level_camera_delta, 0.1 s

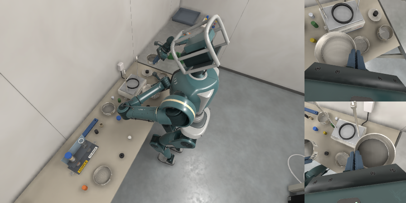R 50 840 999, -57 82 -11, -17 2 99, 3. L 61 894 779, -27 82 50, 87 -1 49, 4. Base. Camera 1085, 3 81 59, 100 -4 0

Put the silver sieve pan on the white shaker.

R500499500500500500497 L500499500500500500497 B513475500
